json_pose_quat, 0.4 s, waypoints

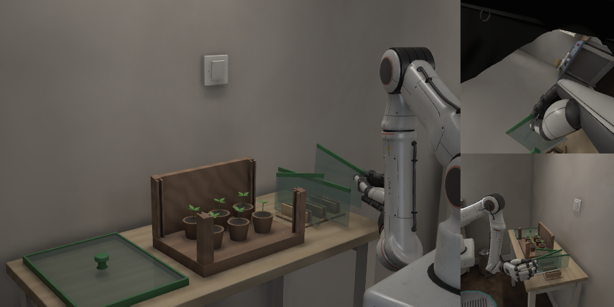R 517 -324 134, 96 -16 24, -18 -98 9, 0, tips 21 56 177, 30 78 178, 6 77 177, -18 75 172, -39 76 155. Base. Camera -300 971 575, 70 -67 -24, -69 -72 0
{"arm": {"position": [0.517, -0.324, 0.134], "rotation": [0.100, 0.618, -0.023, 0.780], "gripper": 0.000, "thumb": [0.021, 0.056, 0.177], "index": [0.030, 0.078, 0.178], "middle": [0.006, 0.077, 0.177], "ring": [-0.018, 0.075, 0.172], "little": [-0.039, 0.076, 0.155]}, "base": [0.000, 0.000, 0.000]}

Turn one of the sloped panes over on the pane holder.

{"arm": {"position": [0.517, -0.324, 0.129], "rotation": [0.101, 0.616, -0.021, 0.781], "thumb": [0.022, 0.085, 0.165], "index": [0.029, 0.062, 0.171], "middle": [0.006, 0.070, 0.174], "ring": [-0.017, 0.073, 0.171], "little": [-0.039, 0.077, 0.155]}}
